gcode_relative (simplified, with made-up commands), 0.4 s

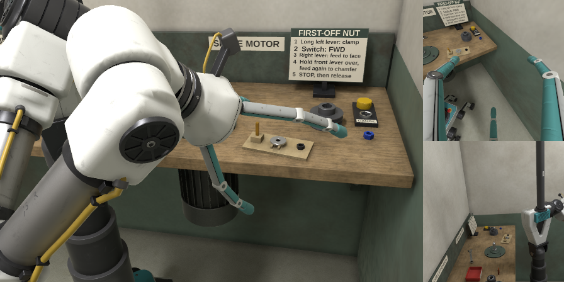R 270 -450 288, 72 21 -66, -2 -94 -33, 175, tips 0 -96 200, 83 48 200, -83 48 200. Base. Camera -3 -864 598, 33 79 -51, 90 -42 -6

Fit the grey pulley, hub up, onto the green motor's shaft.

G91 G1 X1.4 Y-1.4 Z-1.1 A0.2 B0.0 C0.0 S174.9
M100 (base) 32.3 -33.1 8.7
